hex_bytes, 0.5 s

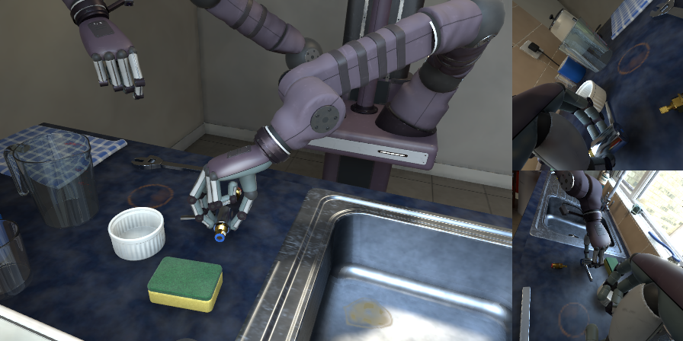R -239 241 691, 10 99 4, 62 -3 -78, 19, tips 15 17 122, 15 67 123, 7 35 80, -9 32 70, -22 31 63. L -54 396 506, -18 96 -21, 98 18 -3, 24, tips 14 -21 140, 24 -60 140, 6 -61 140, -9 -37 58, -23 -35 52. Camera 433, 1 50 86, 100 -1 0

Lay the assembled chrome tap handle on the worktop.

800800800800800800D63800800800800800800800800800800800800800800800819808858800800800EB9800800800800800800800800800800800800800800800
